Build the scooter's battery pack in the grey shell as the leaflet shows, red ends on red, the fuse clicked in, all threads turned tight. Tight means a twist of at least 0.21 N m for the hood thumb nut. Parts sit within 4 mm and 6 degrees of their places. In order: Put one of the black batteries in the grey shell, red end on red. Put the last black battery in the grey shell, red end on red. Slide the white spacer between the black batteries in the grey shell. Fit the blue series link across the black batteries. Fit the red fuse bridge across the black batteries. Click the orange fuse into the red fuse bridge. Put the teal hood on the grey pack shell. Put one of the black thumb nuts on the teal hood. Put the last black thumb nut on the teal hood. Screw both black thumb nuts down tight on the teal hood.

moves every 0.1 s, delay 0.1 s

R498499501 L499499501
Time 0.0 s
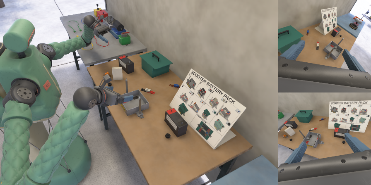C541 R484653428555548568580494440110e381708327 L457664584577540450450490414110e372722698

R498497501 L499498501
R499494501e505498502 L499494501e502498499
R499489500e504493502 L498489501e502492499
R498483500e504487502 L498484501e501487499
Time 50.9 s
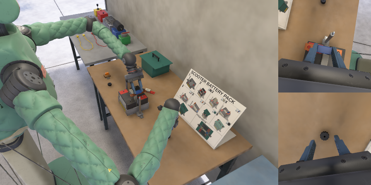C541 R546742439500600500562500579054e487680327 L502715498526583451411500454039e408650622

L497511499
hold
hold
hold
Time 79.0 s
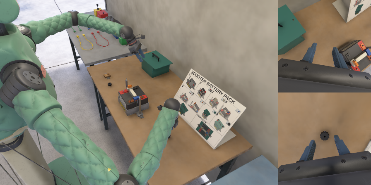C541 R546742439500600500562500579054e487680327 L511694565550585483467500406046e375645639

L520510545499520498500
L519510543499520498500
L519511544499520498500
L520510543499519498500
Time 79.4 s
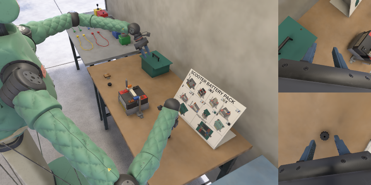C541 R546742439500600500562500579054e487680327 L520698584544584468442500419046e374647639

L520511544499520498500
L519511542499520498500
L518511540499518498500
L516512537500515499500
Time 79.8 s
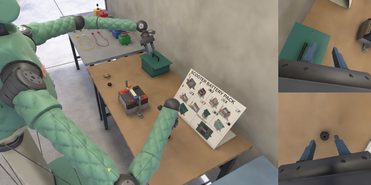C541 R546742439500600500562500579054e487680327 L529703602535582454421499439046e381652635

L515511534500510499500
L513510528
L510511522
L507508514501500500500
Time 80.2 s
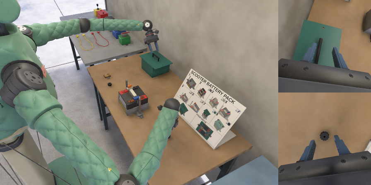C541 R546742439500600500562500579054e486680327 L535708614530581449414499449046e391656630

L502503505
hold
hold
hold
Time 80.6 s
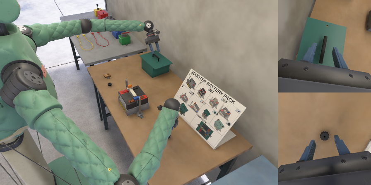C541 R546742439500600500562500579054e486680326 L537711618530581450414500449046e394657628

L500507498
L502517496
L503523494
L503523493
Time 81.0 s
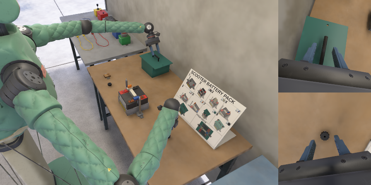C541 R546742439500600500562500579054e486680326 L538715616530581450414500449046e395658627

L502520494
L500514495
L499507498
hold
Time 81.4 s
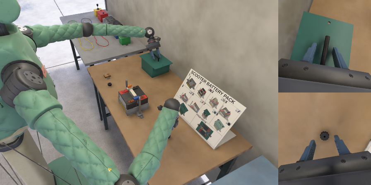C541 R546742439500600500562500579054e486680326 L540723614530581450414500449046e397662625

hold
L498498500500500499460
L498499500500500499460
L498499500500500500460
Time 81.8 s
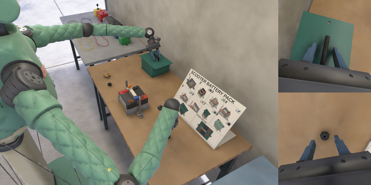C541 R546742439500600500562500579054e486680326 L539724614530581450414500449046e397663625

L499498500500500500460
hold
hold
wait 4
L498487499
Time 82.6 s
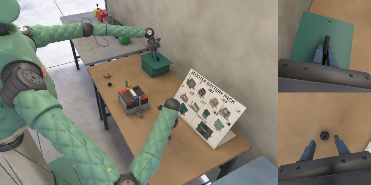C541 R546742439500600500562500579054e486680326 L540724614530581450414500449012e397663625

L497475497e508489499
L494464490
L490459480
L486458470500501500500
